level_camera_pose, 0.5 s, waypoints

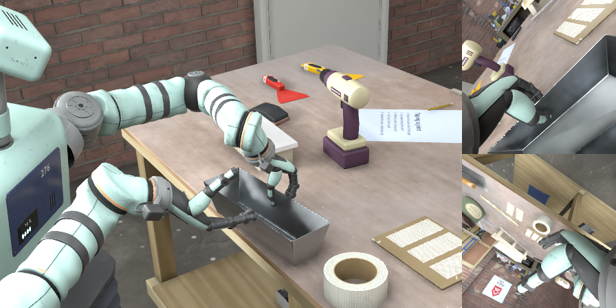R -24 534 897, 93 -27 23, 22 95 23, 81, tips 13 -9 104, 18 87 105, 3 87 105. L 52 755 1244, -9 99 -7, -81 -12 -58, 25, tips 13 -21 104, 18 -58 105, 3 -58 105. Camera 823, -3 46 89, 100 7 0
R494633474593473523522595523081t500500500i500500500m500500500 L513689561491599493419488442025t500500500i500500500m500500500

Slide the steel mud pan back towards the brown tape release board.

Rt500500501 L513689561491599493419488442012t500493500i500508500m500508500
